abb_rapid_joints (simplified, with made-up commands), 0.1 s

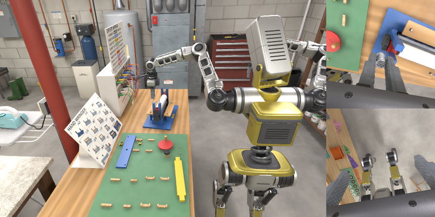R joints 123 27 -94 96 -60 98 -110, 395 -81 361, 0 0 -100, 0 -100 0, 110. L joints 127 10 105 88 51 73 3, 315 572 260, 0 1 -100, 100 0 0, 16. Torso joints 419. Base. Camera -818 391 833, 86 9 -50, 8 -100 -4
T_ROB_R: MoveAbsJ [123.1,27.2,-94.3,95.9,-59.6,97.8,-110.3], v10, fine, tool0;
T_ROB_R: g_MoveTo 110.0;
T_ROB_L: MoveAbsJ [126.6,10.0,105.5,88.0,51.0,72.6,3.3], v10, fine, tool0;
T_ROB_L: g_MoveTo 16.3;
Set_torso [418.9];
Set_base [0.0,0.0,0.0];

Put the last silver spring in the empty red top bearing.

T_ROB_R: MoveAbsJ [123.1,27.1,-94.3,95.9,-59.6,97.8,-110.3], v10, fine, tool0;
T_ROB_L: MoveAbsJ [124.9,8.8,108.6,84.4,51.4,73.2,2.1], v300, fine, tool0;
T_ROB_L: g_MoveTo 7.4;
Set_base [0.2,0.0,0.0];
